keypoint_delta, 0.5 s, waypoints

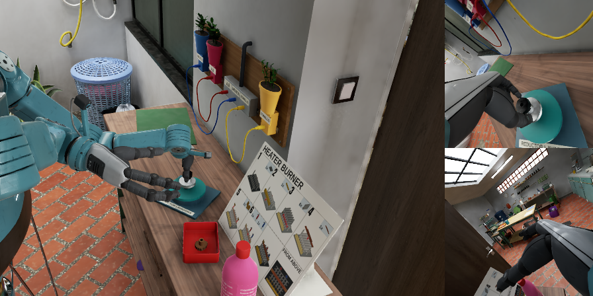R -84 429 585, 90 25 36, 36 3 -93, 96, tips 15 -12 123, 21 106 124, 4 106 125. L -77 772 1039, 1 100 0, -1 0 -100, 28, tips 15 -17 124, 16 -76 125, 6 -43 74. Base. Camera 877, 3 54 84, 100 -5 0

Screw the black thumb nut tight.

R499500501501499499501499499 L500500499500500508500500494t500494500i499505500m500500500 B500500500
